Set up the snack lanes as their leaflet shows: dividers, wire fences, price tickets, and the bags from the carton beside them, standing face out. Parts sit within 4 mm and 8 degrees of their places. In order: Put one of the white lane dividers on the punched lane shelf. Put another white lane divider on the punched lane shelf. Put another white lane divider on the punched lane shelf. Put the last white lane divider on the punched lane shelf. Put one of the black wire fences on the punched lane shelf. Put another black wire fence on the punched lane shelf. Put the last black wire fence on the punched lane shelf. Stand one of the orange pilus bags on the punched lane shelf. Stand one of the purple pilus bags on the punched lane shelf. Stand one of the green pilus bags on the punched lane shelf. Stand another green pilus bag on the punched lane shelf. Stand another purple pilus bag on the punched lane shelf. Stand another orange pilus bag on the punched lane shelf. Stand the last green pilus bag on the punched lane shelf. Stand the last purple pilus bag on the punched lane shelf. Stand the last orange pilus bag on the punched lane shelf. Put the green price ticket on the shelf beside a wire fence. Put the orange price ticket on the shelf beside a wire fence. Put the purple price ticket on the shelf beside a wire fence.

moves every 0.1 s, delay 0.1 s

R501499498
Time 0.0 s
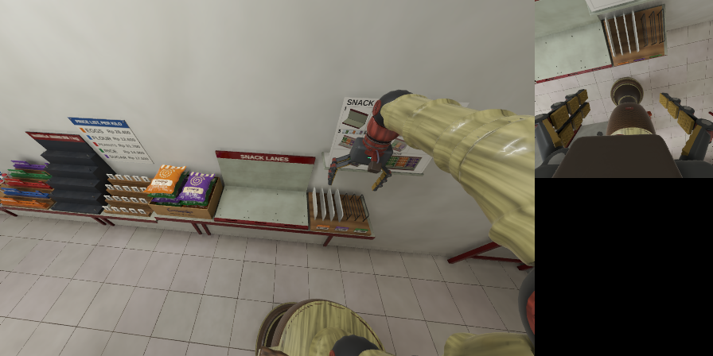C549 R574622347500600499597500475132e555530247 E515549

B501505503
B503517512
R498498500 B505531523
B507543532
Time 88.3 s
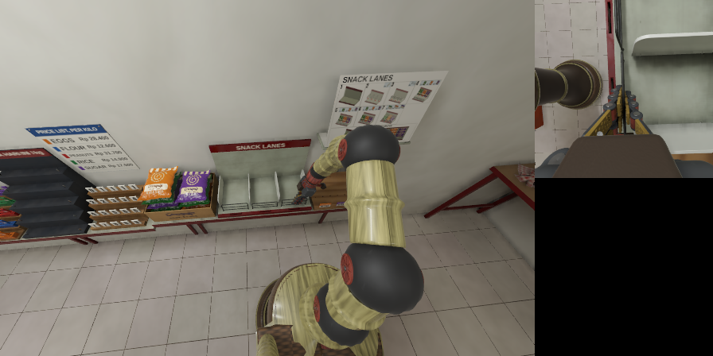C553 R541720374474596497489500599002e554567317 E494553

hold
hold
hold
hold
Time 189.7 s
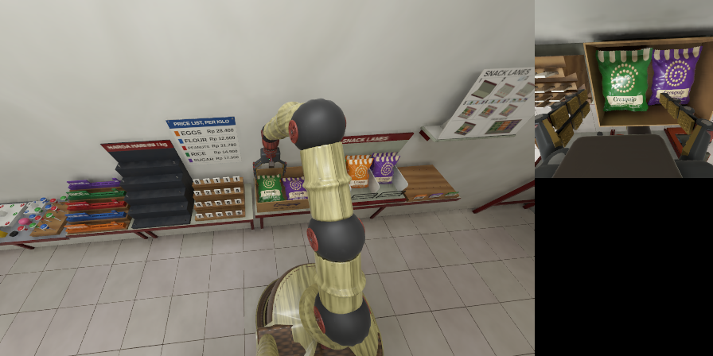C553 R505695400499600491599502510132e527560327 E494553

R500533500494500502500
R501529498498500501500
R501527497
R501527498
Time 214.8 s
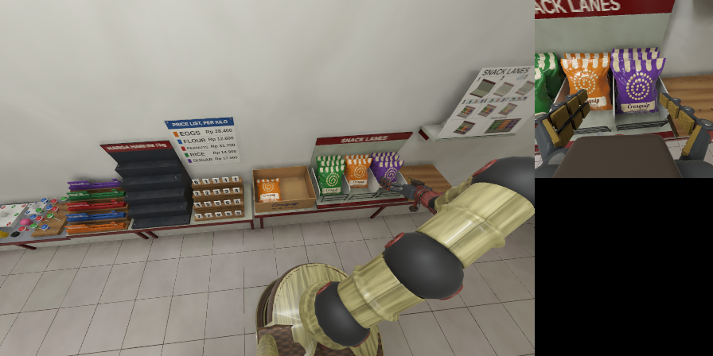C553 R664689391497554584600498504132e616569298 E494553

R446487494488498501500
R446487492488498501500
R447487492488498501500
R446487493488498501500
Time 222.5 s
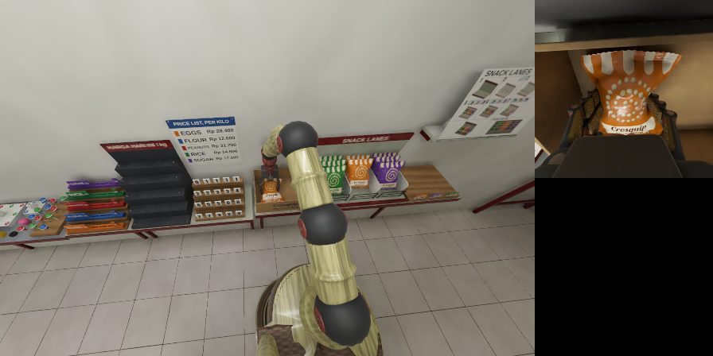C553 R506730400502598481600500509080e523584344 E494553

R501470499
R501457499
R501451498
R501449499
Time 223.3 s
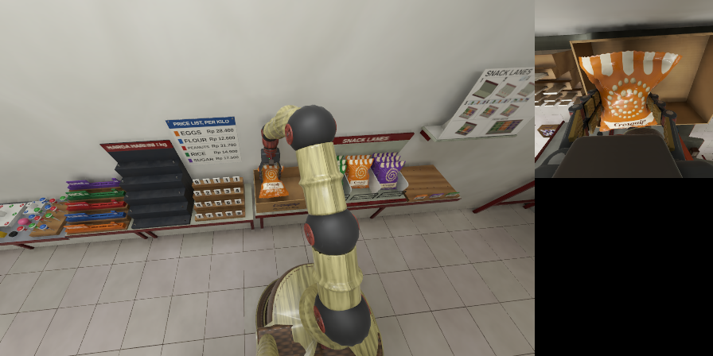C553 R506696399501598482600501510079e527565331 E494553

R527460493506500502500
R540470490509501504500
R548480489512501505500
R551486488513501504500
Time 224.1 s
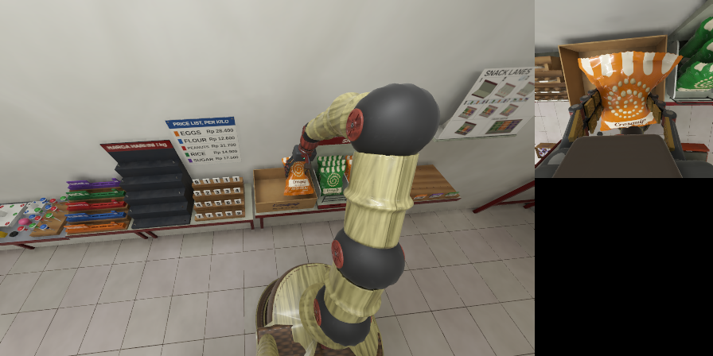C553 R540677392489599513599510509079e547541305 E494553

R552487488513502504500
R552488490513502503500
R552491492513501502500
R552493495514501501500
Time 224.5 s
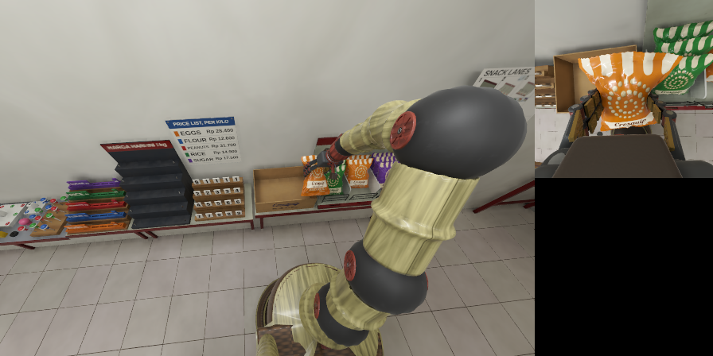C553 R560673389483594530598515509079e556536292 E494553

R553494498514501500500e520501493
R552496501515501499500e521503499
R552498503515501498500
R552500505515501497500
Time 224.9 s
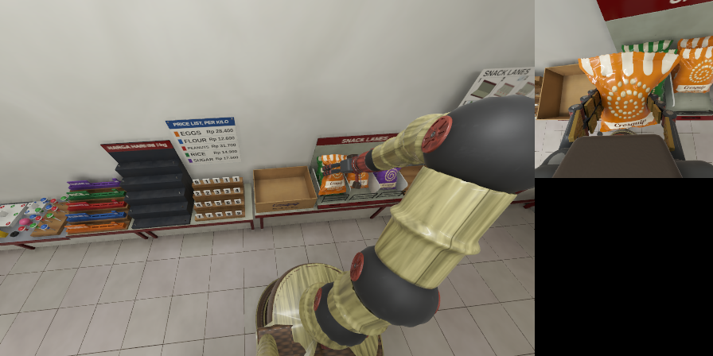C553 R585671389482583552598514511079e565536288 E494553

R551499508516501497500
R551500509516502497500
R551500509516502497500
R550500509516502497500
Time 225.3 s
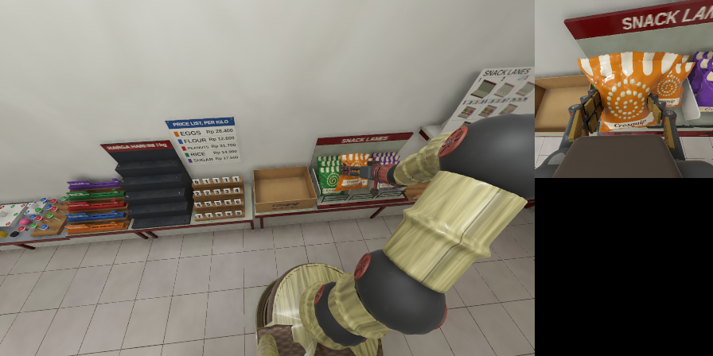C553 R608672393485570570599509512079e575543289 E494553

R549501510517502497500
R547503511517502497500
R543506512517501497500e537532516
R527513514514501498500e533532520
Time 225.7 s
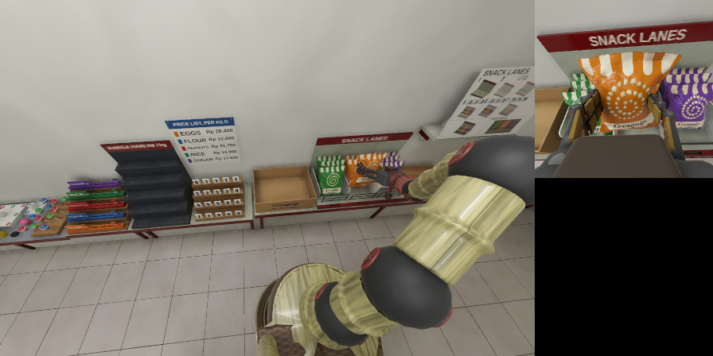C553 R630673398489551585599502511079e589553293 E494553

R511518514511501499500
R500512509
hold
R496496499501499500500
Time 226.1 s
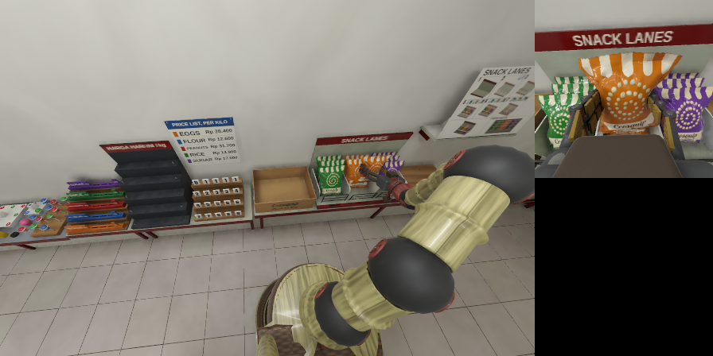C553 R635680402491540591599500510079e599564299 E494553

hold
hold
R499500500500500500500
hold
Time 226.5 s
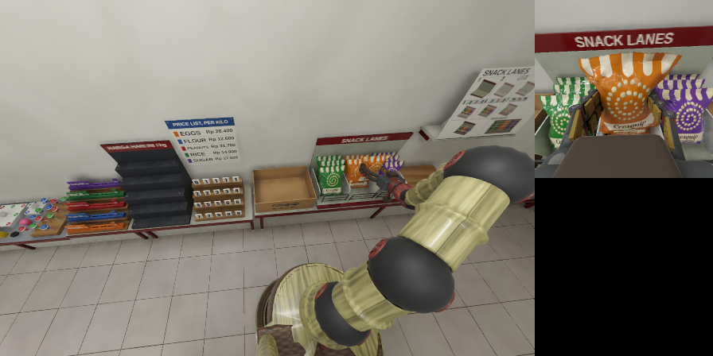C553 R635679402490539591599500511079e600565299 E494553

hold
hold
hold
hold
hold
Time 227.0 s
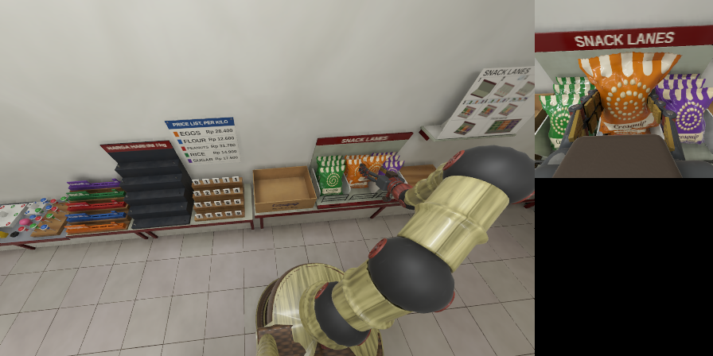C553 R635680402490539591599500511079e599565299 E494553

hold
R498510500501502500500
R497524500501505499500
R496532501501506499500
R497532501502506499500
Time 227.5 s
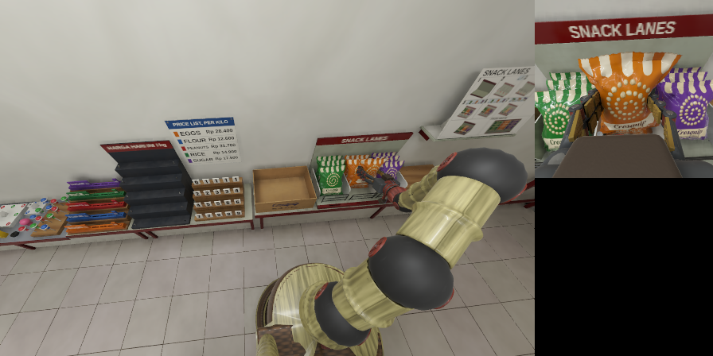C553 R635687403495539592600499506079e600568302 E494553

R497530500
R498527500500502500500
R499522502498501500500
R498517504496501499500
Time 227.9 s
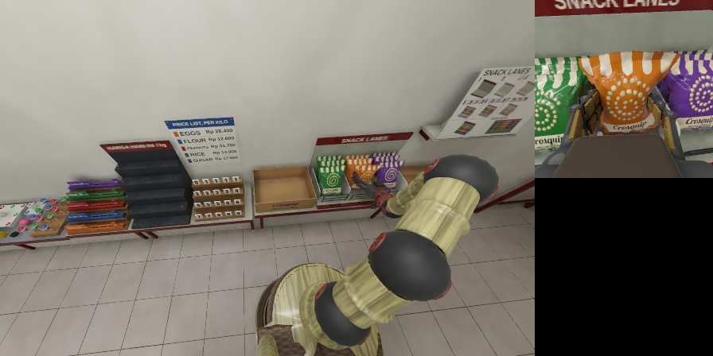C553 R634699403499538593600499502079e603578307 E494553

R497511508493500499500
R497506509492500499540
R499502505495500499540
R499500500498500500540
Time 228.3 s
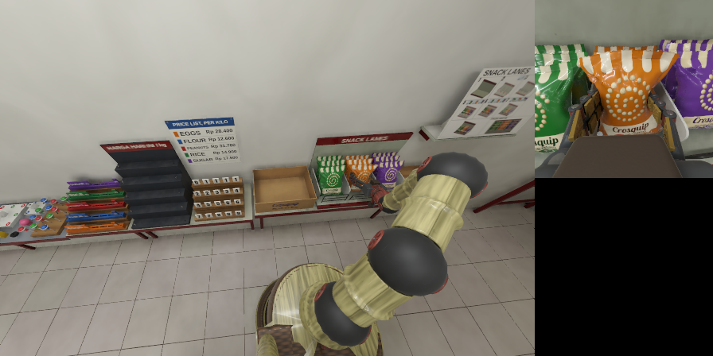C553 R634705407500546589600497502079e602580311 E494553

R499498499500501500540
R499498499500501500540
R499499499500500500540
R499498499500500500540
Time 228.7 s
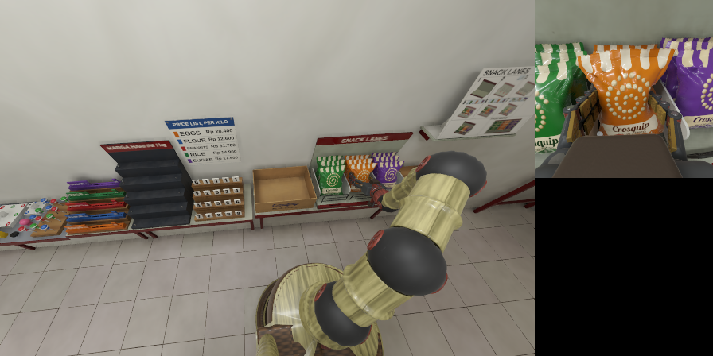C553 R634706407500547588600497501092e602579311 E494553

R499498499500500500536
hold
hold
hold
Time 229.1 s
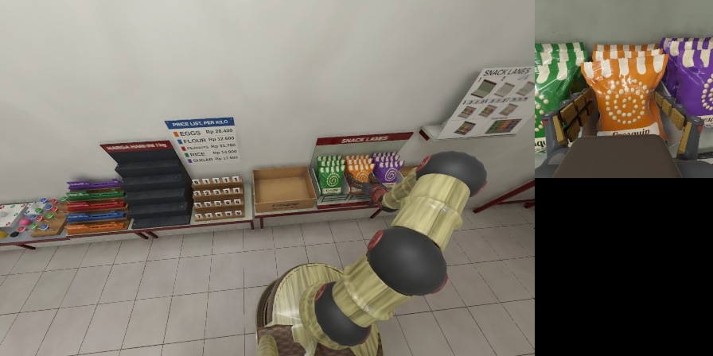C553 R634706407500547588600497501124e602579311 E494553

hold
hold
hold
hold
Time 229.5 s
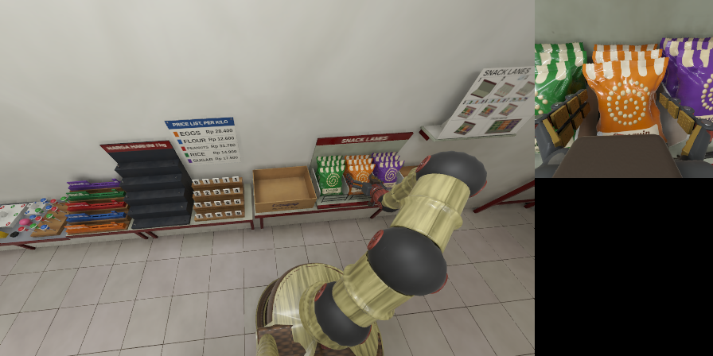C553 R634706407500547588600497501132e602579311 E494553

hold
R498497498
hold
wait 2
R499498486
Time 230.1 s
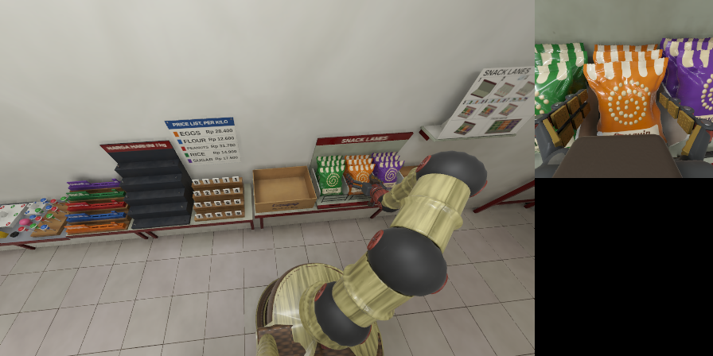C553 R633705407500547588600497501131e601579311 E494553

R500496472
R499486465
R499476465500499500496
R499469470498497498500
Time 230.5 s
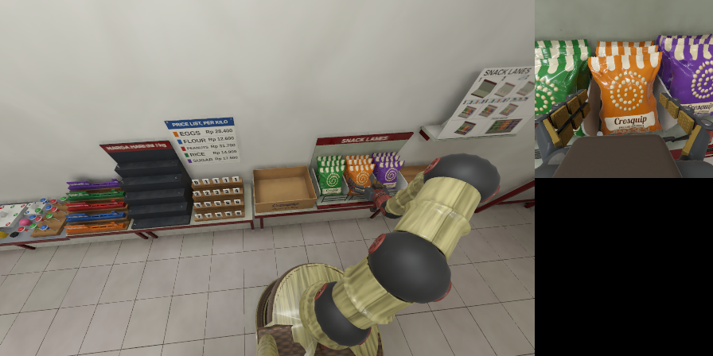C553 R633704397501547588600497501132e602576305 E494553

R499469477495494496481
R498480488490488491500
R498493497485483486469
R499500501484482485500
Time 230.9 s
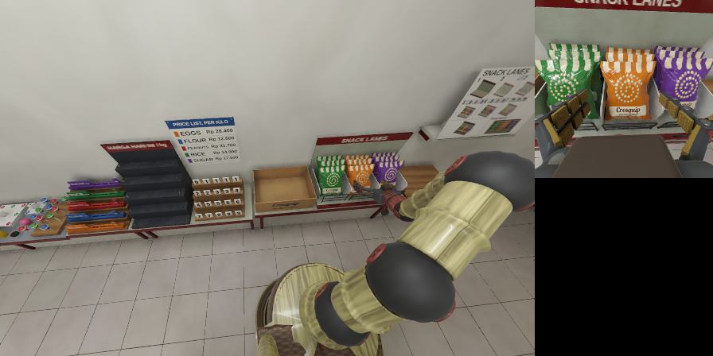C553 R633693388496554584599490511129e598564297 E494553

R500500501485484486469
R500500500487486488500
R499499500488487488472
R498500499486485487500
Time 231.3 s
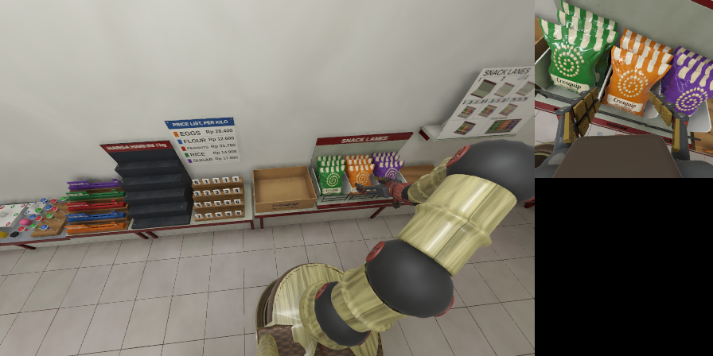C553 R633694388490572568589476539096e595559297 E494553

R498501499484482486477
R499502499483480485500
R499503497483478485481
R498504492485476487500
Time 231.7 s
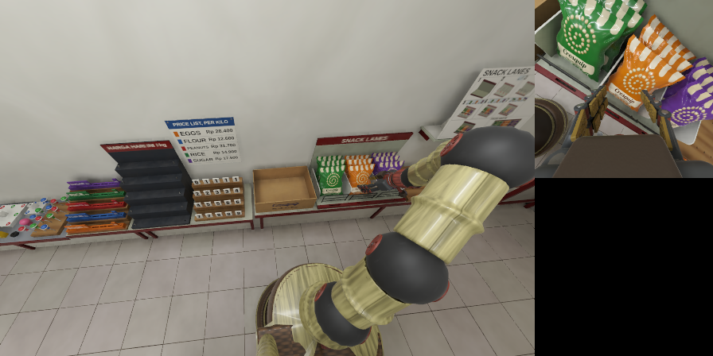C553 R633695388491588548569471566065e593556303 E494553

R498505487486474490485
R497506485485473492500
R498506485485473493484
R497507484486473493500
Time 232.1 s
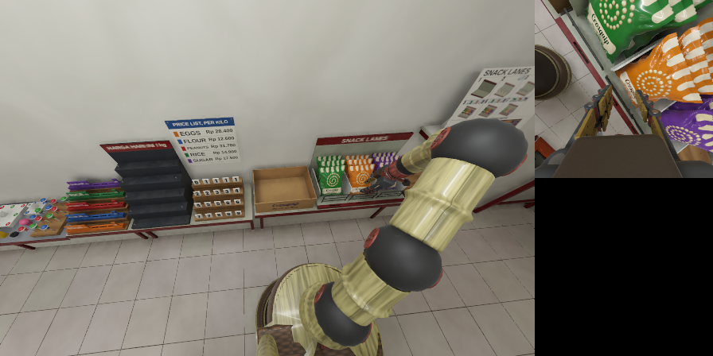C553 R633698383493597524533480592044e592557308 E494553

R497506486487475493490
R497504488489480494500
R498502491491485496500
R498501494495491498500
